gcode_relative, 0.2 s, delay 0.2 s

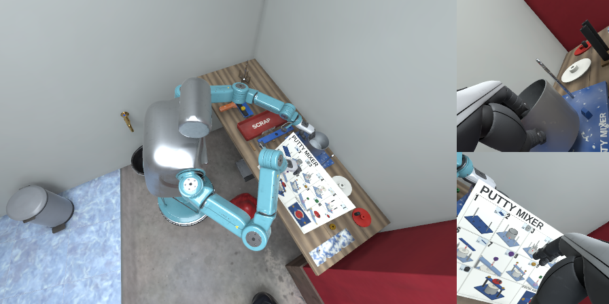R 477 -221 275, 0 0 -100, 100 0 0, 96, tips 15 -12 123, 21 106 124, 4 106 125. L 751 21 101, 31 -18 -93, -80 48 -36, 0, tips 16 -41 123, 21 -52 125, 5 -53 125. Base. Camera 131 -514 1107, 14 44 -88, 98 -16 8

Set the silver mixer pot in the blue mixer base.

T2 G91 G1 X-4.1 Y1.1 Z-3.1 A-0.4 B-0.2 C0.0 S0.6
